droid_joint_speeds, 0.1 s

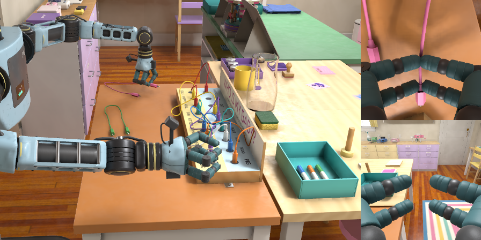R joints 110 84 -122 99 -40 -20 -139, 643 -458 226, 100 0 0, 0 -100 1, 19, tips 19 -18 109, 19 18 109, -19 18 109, -19 -18 109. L joints 83 70 -89 72 89 -84 -120, 497 501 22, 0 0 -100, 53 85 0, 0, tips 19 6 109, 19 -7 109, -19 -9 108, -19 9 108. Torso joints 561. Base. Camera 461 -1283 696, 9 90 -42, 100 -9 2

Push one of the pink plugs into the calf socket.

[0.00, 0.00, 0.00, 0.00, 0.00, 0.00, 0.00, 0.83, 0.000, 0.000, 0.000, 0.000, 0.000, 0.000, 0.000, 0.000, 0.000, 0.000, 0.000, 0.000, 0.23, 0.11, 0.05, 0.30, -0.22, -0.21, -0.01, 1.00, 0.000, 0.000, 0.000, 0.000, 0.000, 0.000, 0.000, 0.000, 0.000, 0.000, 0.000, 0.000, 0.001, 0.000, 0.000, 0.00]
